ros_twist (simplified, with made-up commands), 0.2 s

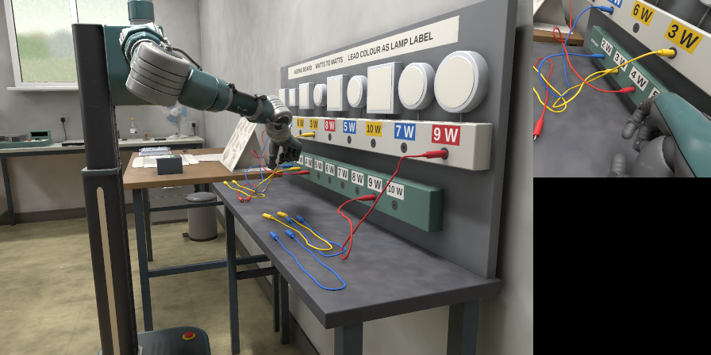R 410 -178 913, -9 36 -93, 70 69 19, 9, tips 18 30 106, 17 65 108, 6 43 74, -10 40 66, -22 39 60. Base. Camera 124 -1269 1085, 22 96 -18, 97 -23 -3

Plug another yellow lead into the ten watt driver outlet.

twist: {linear: {x: 0.039, y: -0.222, z: -0.137}, angular: {x: 0.02, y: 0.49, z: -0.23}}
gripper: {position: 0.009}
thumb: {thumb_x: 0.000, thumb_y: 0.000, thumb_z: 0.000}
index: {index_x: 0.000, index_y: 0.000, index_z: 0.000}
middle: {middle_x: 0.000, middle_y: 0.000, middle_z: 0.000}
ring: {ring_x: 0.000, ring_y: 0.000, ring_z: 0.000}
little: {little_x: 0.000, little_y: 0.000, little_z: 0.000}
cmd_vel: {linear: {x: 0.000, y: 0.000}, angular: {z: 0.00}}
